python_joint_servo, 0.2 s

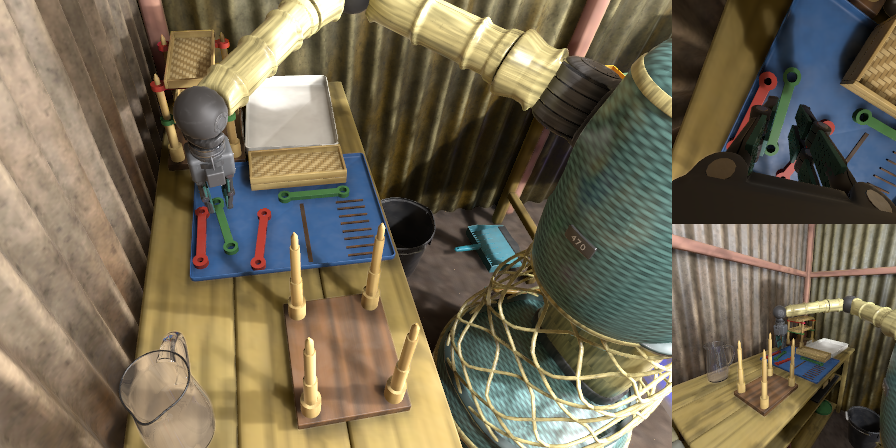R joints 108 60 68 102 91 88 131, 737 -415 87, -1 -16 -99, -100 1 0, 25. Torso joints 432. Camera 792 303 766, -28 -61 -74, -93 38 4
arm.servo_j([1.893, 1.047, 1.181, 1.783, 1.584, 1.541, 2.286])
arm.gripper.move(0.025)
torso.move(0.432)

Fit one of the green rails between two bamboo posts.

arm.servo_j([1.878, 1.044, 1.176, 1.783, 1.580, 1.519, 2.296])
